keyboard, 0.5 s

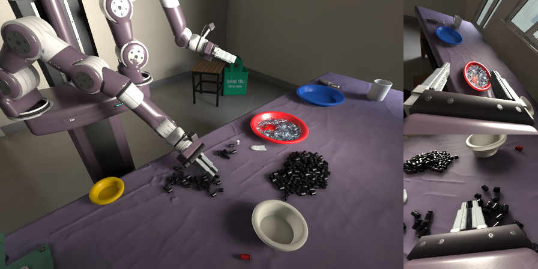R 26 544 498, 71 57 -42, -52 2 -85, 12. L 123 294 927, 92 38 -13, 0 -31 -95, 94. Camera 1313, -1 61 80, 100 2 0

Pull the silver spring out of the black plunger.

R> d1 w1
